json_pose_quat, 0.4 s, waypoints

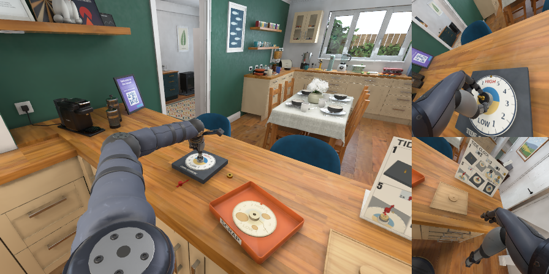R 368 -50 243, 0 0 -100, 100 0 0, 96, tips 15 -12 123, 21 106 124, 4 106 125, -13 107 122, -28 104 102. L 450 770 59, -1 1 -100, -50 -87 0, 14, tips 15 -26 124, 15 -64 126, 7 -45 62, -10 -43 56, -22 -42 51. Camera 95 80 549, 44 78 -45, 87 -49 0
{"right": {"position": [0.368, -0.050, 0.243], "rotation": [0.000, -0.707, -0.707, 0.000], "gripper": 0.096, "thumb": [0.015, -0.012, 0.123], "index": [0.021, 0.106, 0.124], "middle": [0.004, 0.106, 0.125], "ring": [-0.013, 0.107, 0.122], "little": [-0.028, 0.104, 0.102]}, "left": {"position": [0.450, 0.770, 0.059], "rotation": [0.002, -0.967, 0.256, 0.004], "gripper": 0.014, "thumb": [0.015, -0.026, 0.124], "index": [0.015, -0.064, 0.126], "middle": [0.007, -0.045, 0.062], "ring": [-0.010, -0.043, 0.056], "little": [-0.022, -0.042, 0.051]}}

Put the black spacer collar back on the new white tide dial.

{"right": {"position": [0.369, -0.050, 0.244]}, "left": {"rotation": [0.001, -0.966, 0.257, 0.005], "gripper": 0.018, "thumb": [0.015, -0.022, 0.124], "index": [0.015, -0.067, 0.126], "ring": [-0.010, -0.044, 0.055], "little": [-0.021, -0.041, 0.052]}}
